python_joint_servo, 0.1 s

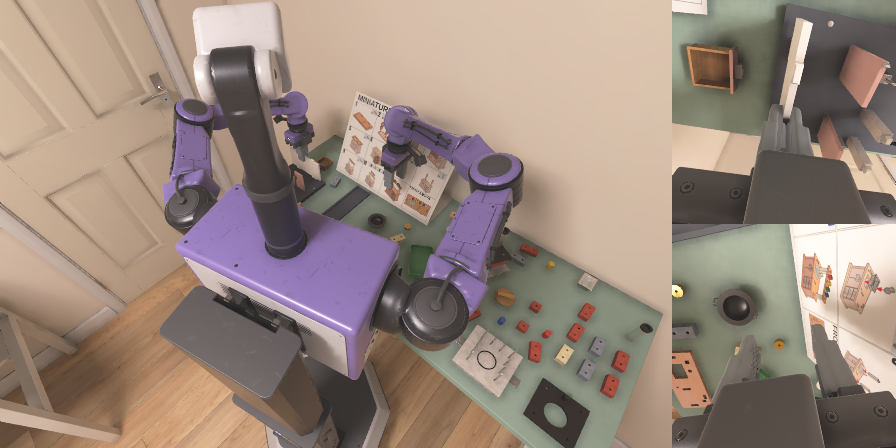R joints 102 11 71 71 -46 -93 11, 561 -15 139, 0 0 -100, 96 -28 0, 51. L joints 104 46 56 74 -49 -84 -61, 592 348 84, 0 0 -100, -96 28 0, 5. Torso joints 799. Base. Camera -178 -234 865, 54 32 -78, 46 -89 -5
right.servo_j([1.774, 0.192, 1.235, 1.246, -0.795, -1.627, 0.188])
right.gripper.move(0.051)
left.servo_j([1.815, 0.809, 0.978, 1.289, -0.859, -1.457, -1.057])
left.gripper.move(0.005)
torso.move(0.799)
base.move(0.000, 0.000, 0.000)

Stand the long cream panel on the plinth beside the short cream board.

right.servo_j([1.775, 0.194, 1.234, 1.249, -0.796, -1.626, 0.189])
left.servo_j([1.915, 0.853, 0.997, 1.383, -0.820, -1.570, -0.965])
left.gripper.move(0.000)
